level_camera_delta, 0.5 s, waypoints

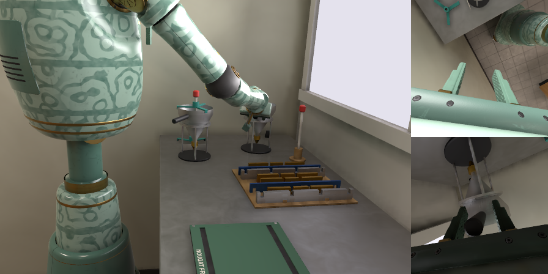R 212 306 1368, 19 47 86, -97 -5 24, 46. L -237 36 1408, 0 100 0, -53 0 -85, 50. Base. Camera 473, 1 28 96, 100 -3 0

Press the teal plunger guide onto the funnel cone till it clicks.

R490483462498499500500 L500500500
